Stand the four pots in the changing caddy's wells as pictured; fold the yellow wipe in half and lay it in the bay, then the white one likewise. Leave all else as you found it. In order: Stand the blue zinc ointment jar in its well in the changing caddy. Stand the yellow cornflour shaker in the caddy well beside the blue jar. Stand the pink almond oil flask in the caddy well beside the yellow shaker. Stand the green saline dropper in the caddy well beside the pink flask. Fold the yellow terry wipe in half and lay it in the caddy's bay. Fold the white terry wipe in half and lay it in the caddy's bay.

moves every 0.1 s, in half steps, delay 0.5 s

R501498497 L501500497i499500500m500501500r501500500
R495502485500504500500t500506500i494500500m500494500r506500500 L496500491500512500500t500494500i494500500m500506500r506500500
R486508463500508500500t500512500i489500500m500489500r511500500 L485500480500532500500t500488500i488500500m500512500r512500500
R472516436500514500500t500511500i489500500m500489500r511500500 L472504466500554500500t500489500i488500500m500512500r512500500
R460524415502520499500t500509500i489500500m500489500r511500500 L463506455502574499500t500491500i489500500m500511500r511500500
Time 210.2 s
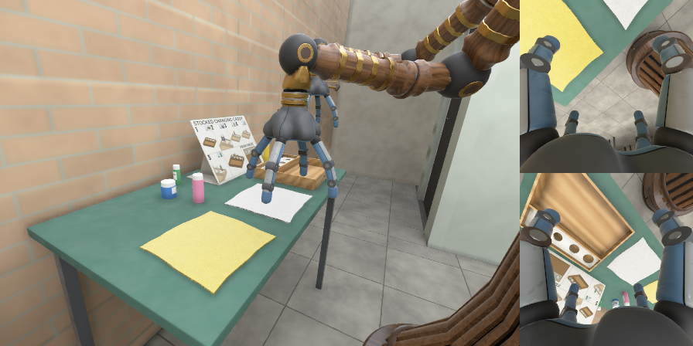C518 R556526514500600500450500413195t500390679i609500679m500609679r391500679e659461525 L519551386500600500550500587195t500610679i610500679m500390679r390500679e622484404

R455528402502524499500t500506500i489500500m500489500r511500500 L460506450502584499500t500494500i489500500m500511500r511500500
R455530398500526500500t500505500i489500500m500489500r511500500e440528459 L459506451502586499500t500495500i489500500m500511500r511500500
R456530399501526502500t500505500i489500500m500489500r511500500e441526456 L459506451503588501500t500494500i489500500m500511500r511500500
R456530401501524502500t500507500i489500500m500489500r511500500e440526452 L461506452501588502500t500493500i489500500m500511500r511500500
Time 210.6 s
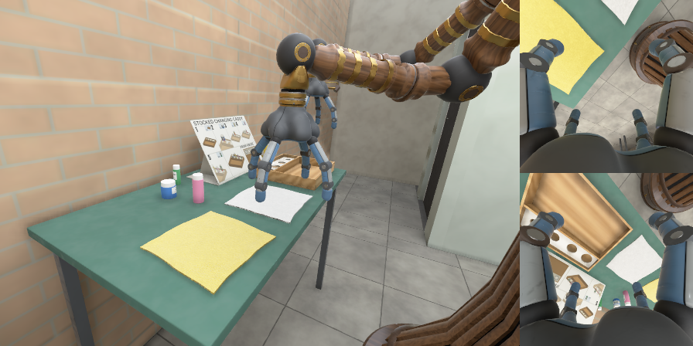C518 R553528506500600499445499417178t500401679i599500679m500599679r401500679e655464522 L516551383500600499569501573178t500599679i599500679m500401679r401500679e619490398

R456530399501524502500t500508500i489500500m500489500r511500500e438526449 L461504452501588502500t500492500i489500500m500511500r511500500
R456530399501524502500t500508500i489500500m500489500r511500500e438522444 L459506451502586499500t500492500i495500500m500504500r505500500
R456530399498524501500t500508500i489500500m500489500r511500500e438520440 L459506451502586499500t500491500i495500500m500505500r505500500
R454530400498526501500t500509500i489500500m500489500r511500500e438516440 L459506451503588501500t500491500
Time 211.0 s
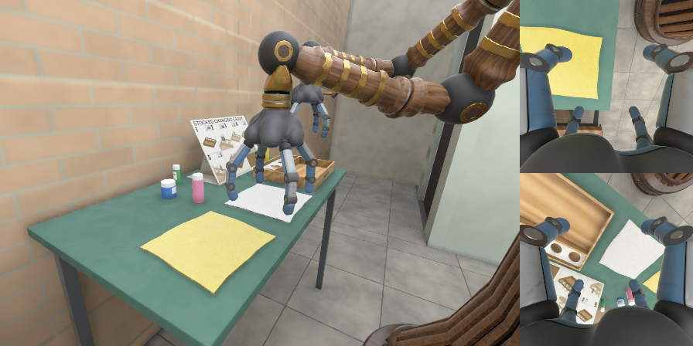C518 R542535485501600500429501429158t500408679i587500679m500587679r413500679e642471513 L507553373500600500599500514158t500592679i586500679m500414679r414500679e609501380

R456530399501526502500t500509500i488500500m500488500r512500500e439514437 L459506452501586502500t500500499i494500500m500506500r506500500
R456528401501524502500t500509500i488500500m500488500r512500500e441510434 L462504453501584502500t500493499i482500498m500518498r518500498
R457528403499524503500t500509500i488500500m500488500r512500500e442506434 L468502462501572502500t500498500i501500500m500500499r499500500
R459528407499524503500t500511500i487500500m500487500r513500500e444502433 L476500471502554504500t500493500i496500500m500504500r504500500
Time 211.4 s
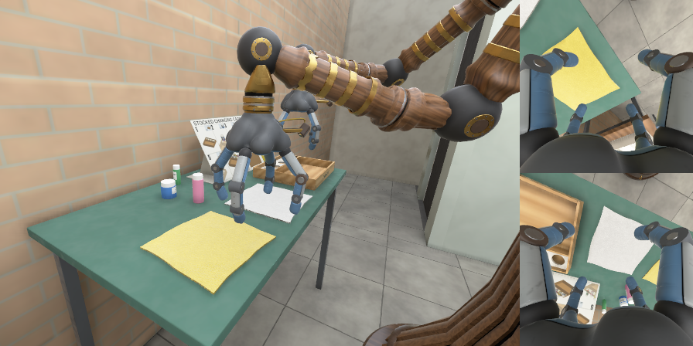C518 R532542463501600500417501444136t500418679i574500679m500574679r426500679e629476501 L498554362501600499586499449139t500582679i577500679m500423679r423500679e599506366

R466524423501520502500t500512500i494500500m500494500r511500500 L486500484501532502500t500500501i509500501m500491501r491500501
R475516443499514503500t500512500i494500500m500494500r506500500
R488508468499508503500t500513500i496500500m500496500r503500500 Lt500502500
R498500490t500503499i494500499m500494499r505500499 L503496503499500503500m500497500
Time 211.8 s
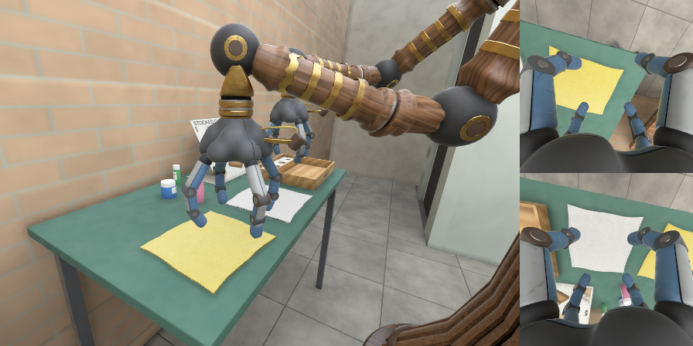C518 R521550438501600500407501464108t500431679i558500679m500558679r442500679e615478486 L488556351501600500535499406122t500575679i568500679m500433678r432500679e590507359

Rt500509497i483500495m500483495r516500495
Rt500504500i499500500m500499500r500500499
Rt500508499i493500498m500493498r506500498
Rt500501501i508500502m500508502r492500502
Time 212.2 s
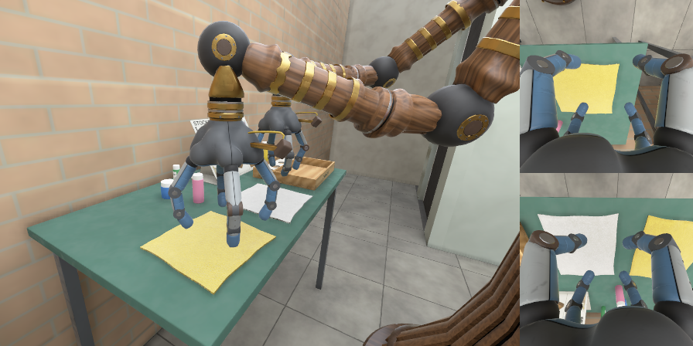C518 R516554427501600500404501473084t500446679i551500679m500551679r450500679e608478476 L487556350501600500526500403129t500575679i574500679m500426679r426500679e589506358

hold
R504496500t500498501r494500502 L506496499
R505496502
hold
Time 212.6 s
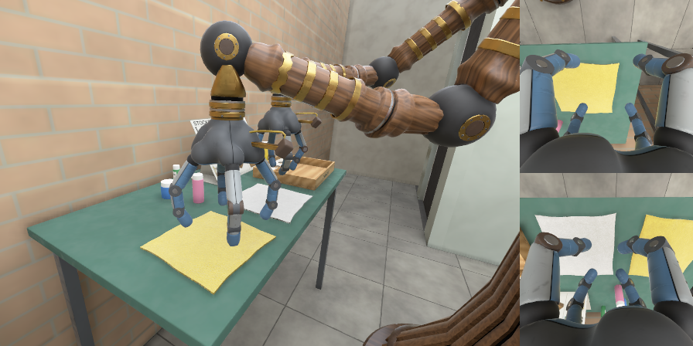C518 R516553427500600500404500473072t500452678i544500678m500544678r456500677e608478476 L487556350500600500526500403130t500575679i574500679m500425679r426500679e589507358

hold
hold
B501500500
L503498501 B505501500
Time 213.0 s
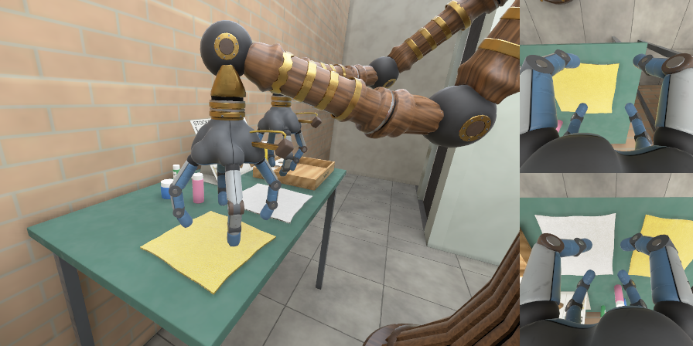C518 R516553428500600500404500473078t500451679i549500679m500549679r451500679e608478476 L487556350500600500526500403130t500575679i574500679m500425679r426500679e590507357

B510503500
B515504500
B520505500
B524506501
B528507501
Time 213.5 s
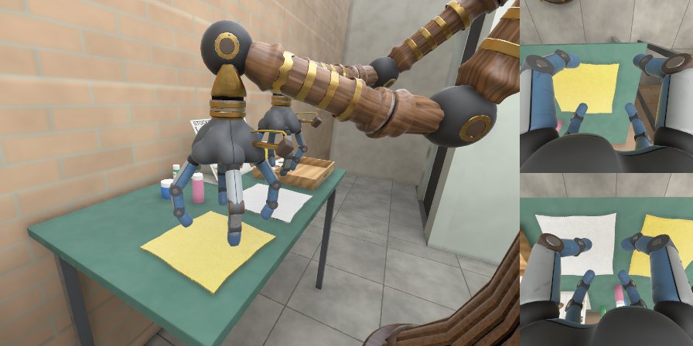C518 R515553428500600500404500473078t500451679i549500679m500549679r451500679e607478476 L486555350500600500526500403130t500575679i574500679m500425679r426500679e589507358

B532507500
B535508500
B538509501
B541510501
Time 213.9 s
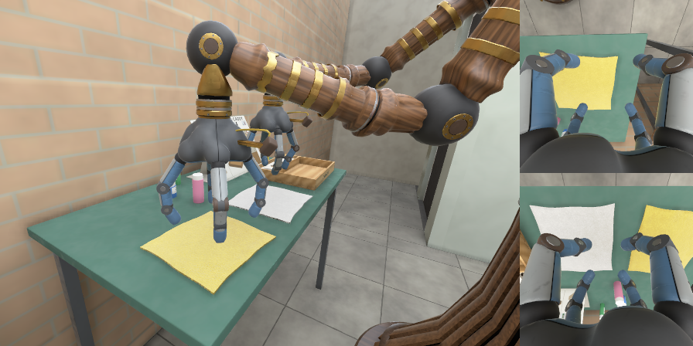C518 R505553430500600500404500472078t500451679i549500679m500549679r451500679e599478478 L476556353500600500526500403130t500575679i574500679m500425679r426500679e580507360

B544511501
B545511501
B546511500
B547512500
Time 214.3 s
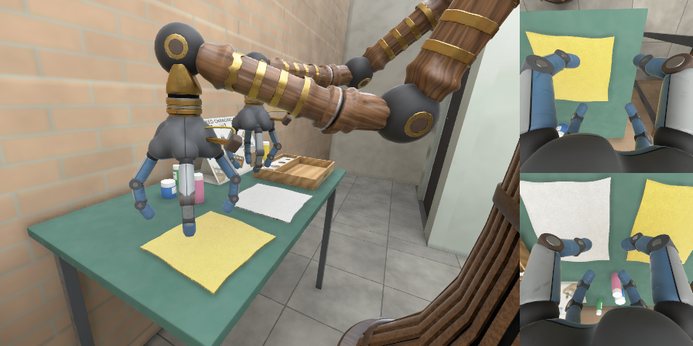C518 R492553434500600500404500472078t500451679i549500679m500549679r451500679e584478483 L463556357500600500526500403130t500575679i574500679m500425679r426500679e565507364

B547512501
B546511501
B545511501
B544511501
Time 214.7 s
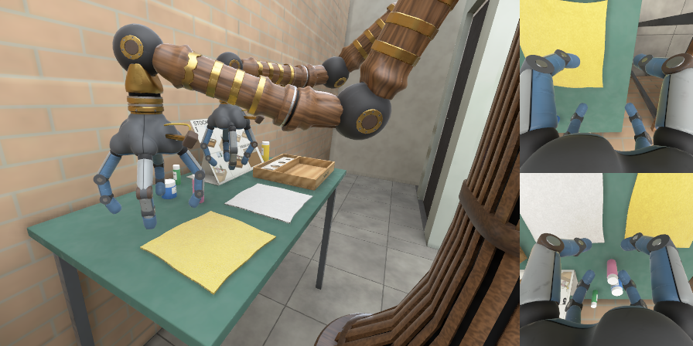C518 R472553440500600500404500472078t500451679i549500679m500549679r451500679e564478488 L443556362500600500526500403130t500575679i574500679m500425679r426500679e546507370

B543510500
B541510500
B537509501
B534508501
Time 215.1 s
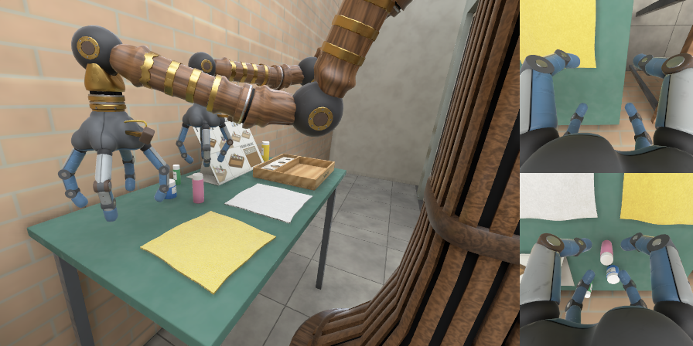C518 R449553445500600500404500472078t500451679i549500679m500549679r451500679e543478494 L421556368500600500526500404130t500575679i574500679m500425679r426500679e525507375

B530507500
B527507500
B522506500
B518505501
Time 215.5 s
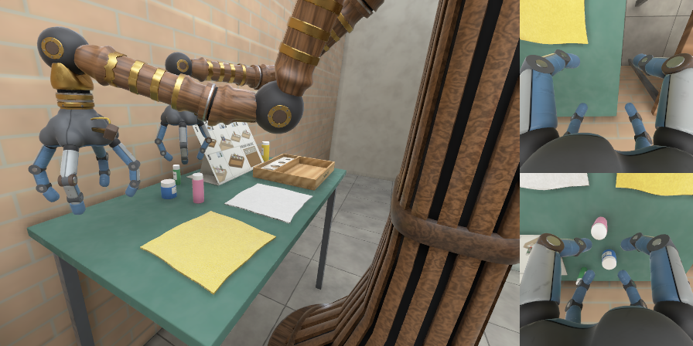C518 R433553450500600500404500472078t500451679i549500679m500549679r451500679e525478499 L405556372500600500527500404130t500575679i574500679m500425679r426500679e507507380

B513503501
B508502500
hold
hold
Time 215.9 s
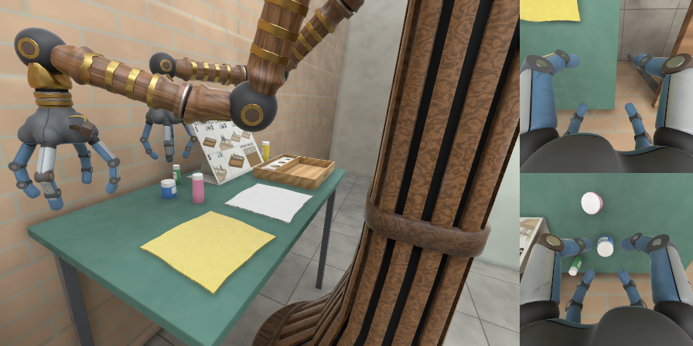C518 R420553453500600500404500472078t500451679i549500679m500549679r451500679e513478502 L392556375500600500527500404130t500575679i574500679m500425679r426500679e496507383

hold
hold
hold
hold
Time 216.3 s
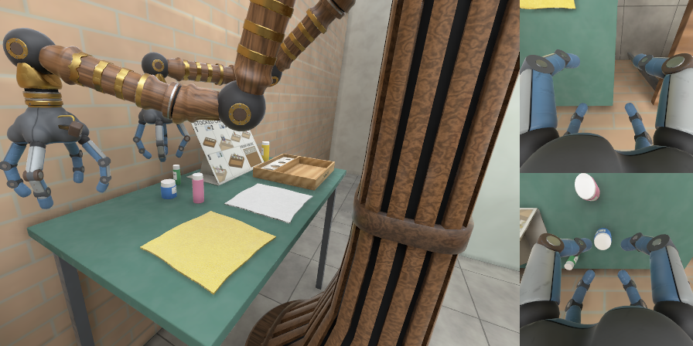C518 R417553454500600500404500472078t500451679i549500679m500549679r451500679e509478503 L389556376500600500527500404130t500575679i574500679m500425679r426500679e492507384

hold
hold
hold
R503518503
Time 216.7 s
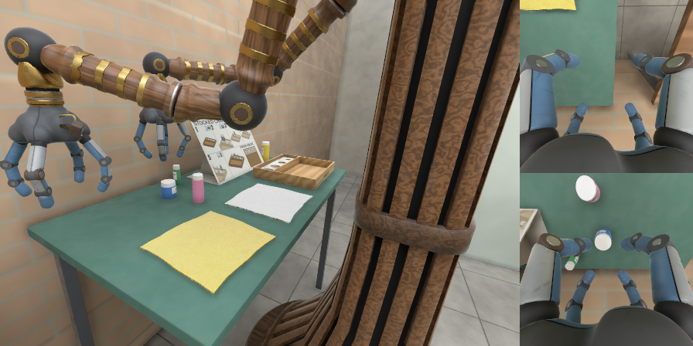C518 R418553454500600500404500472078t500451679i549500679m500549679r451500679e509478503 L390556376500600500527500404130t500575679i574500679m500425679r426500679e492507384

R503540507
R504560509
R505570511
R506562508501502502500
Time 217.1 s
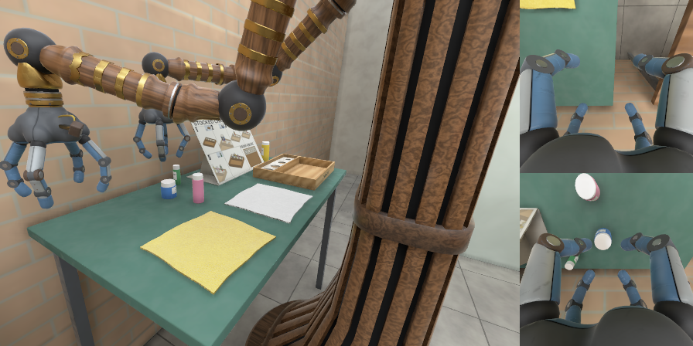C518 R417553454500600500404500472078t500451679i549500679m500549679r451500679e509478503 L389556376500600500527500404130t500575679i574500679m500425679r426500679e492507384

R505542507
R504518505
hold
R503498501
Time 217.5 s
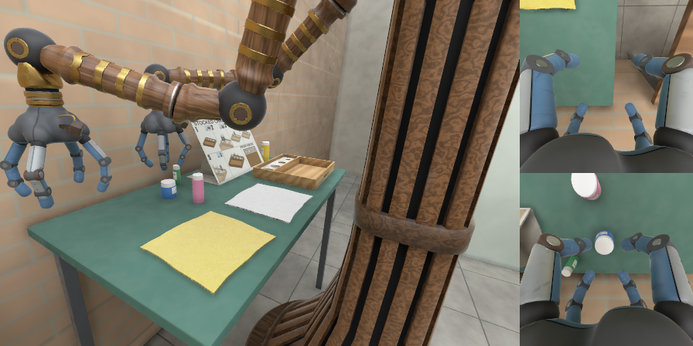C518 R417566456501600500404501471078t500451679i549500679m500549679r451500679e511481500 L389556376500600500527500404130t500575679i574500679m500425679r426500679e492507384

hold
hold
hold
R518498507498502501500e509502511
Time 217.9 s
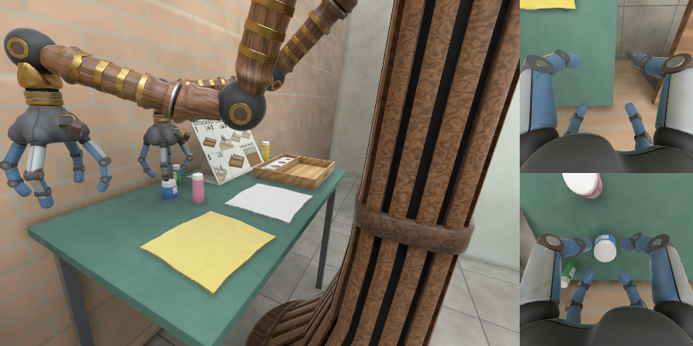C518 R418571457500600501404500472078t500451679i549500679m500549679r451500679e512483499 L389556376500600500527500404130t500575679i574500679m500425679r426500679e492507384

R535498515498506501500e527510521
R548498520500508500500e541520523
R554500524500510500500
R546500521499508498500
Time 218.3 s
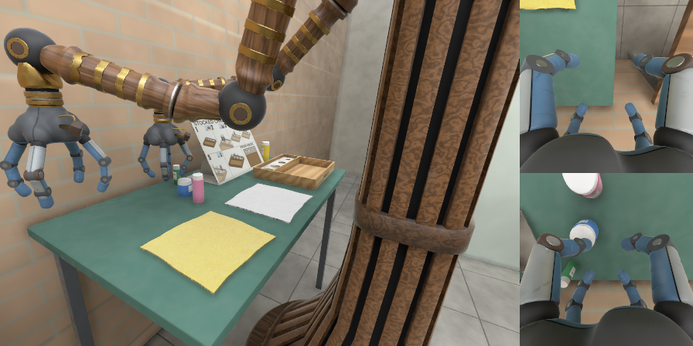C518 R418572457500600501404500472078t500451679i549500679m500549679r451500679e512483499 L389556376500600500527500404130t500575679i574500679m500425679r426500679e492507384

R533500516499506498500
R518500507
hold
hold
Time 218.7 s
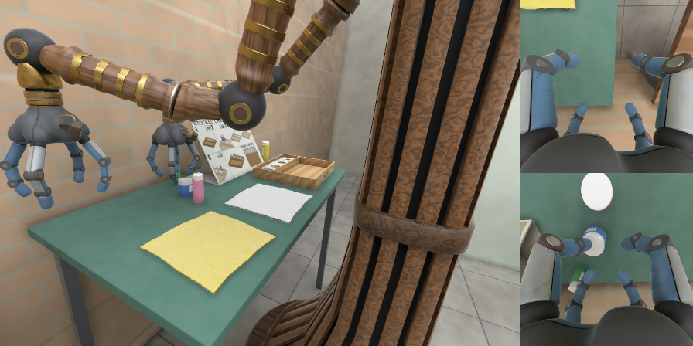C518 R427572461499600500402499478078t500451679i549500679m500549679r451500679e521488504 L389556376500600500527500404130t500575679i574500679m500425679r426500679e492507384

R502498499
R503500501t500503500i498500500m500498500r503500500
R504518500t500505500i496500500m500496500r505500500
R506536499t500505500r505500500
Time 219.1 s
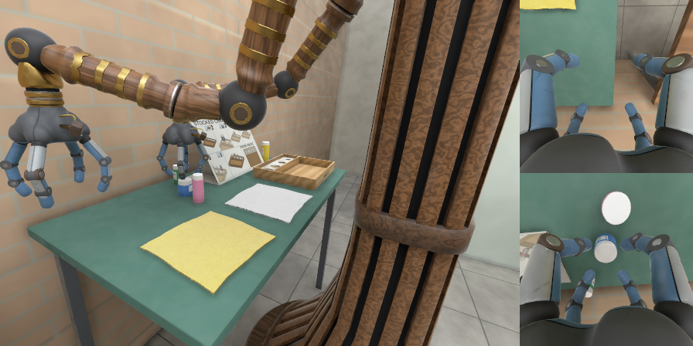C518 R431572463500600499402500481078t500451679i549500679m500549679r451500679e526490506 L389556376500600500527500404130t500575679i574500679m500425679r426500679e492507384

R504540500t500505500i496500500m500496500r505500500
R503532501501500502500t500505500i496500500m500496500r505500500
R503518503t500505500i496500500m500496500r505500500
Rt500505500i496500500m500496500r505500500
